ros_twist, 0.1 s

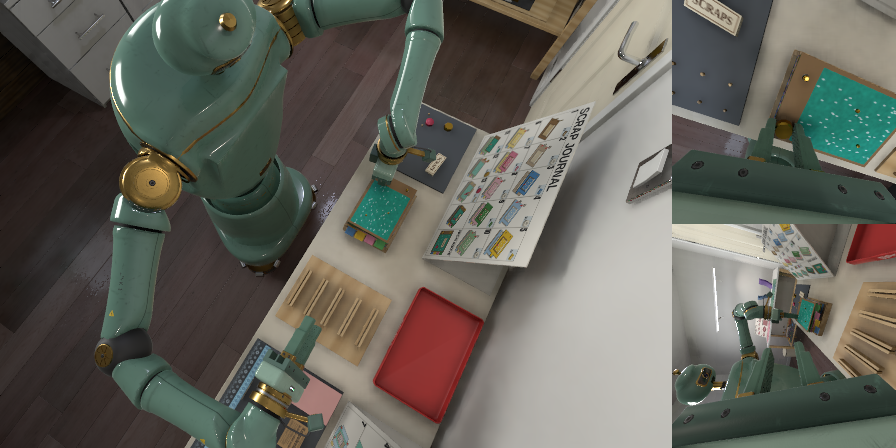R 523 -317 222, -3 98 -21, 38 -19 -90, 30. L 482 100 73, -1 0 -100, 13 -99 0, 24. Base. Camera 577 -313 920, -16 27 -95, 87 50 0

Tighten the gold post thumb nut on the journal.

right_twist: {linear: {x: 0.000, y: 0.000, z: 0.000}, angular: {x: 0.00, y: 0.00, z: 0.00}}
right_gripper: {position: 0.030}
left_twist: {linear: {x: 0.000, y: 0.000, z: 0.000}, angular: {x: 0.00, y: 0.00, z: 0.00}}
left_gripper: {position: 0.000}
cmd_vel: {linear: {x: 0.000, y: 0.000}, angular: {z: 0.00}}
